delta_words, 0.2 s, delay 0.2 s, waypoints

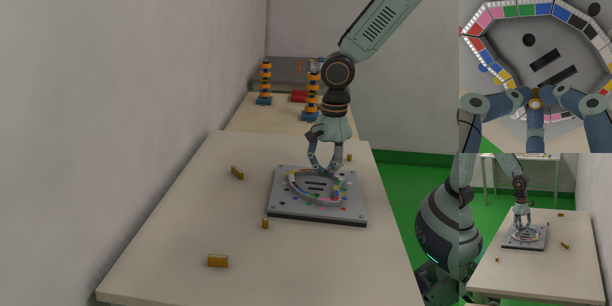R 246 417 844, 1 100 1, -25 -1 97, 8, tips 0 -12 146, 11 6 146, -11 6 145. Base. Camera 484, 0 40 92, 100 0 0

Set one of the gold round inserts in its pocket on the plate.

R left 30 down 10 near 38 tipnear 1 ccw 8 close 8t500511494i484491490m514492491 B499500500
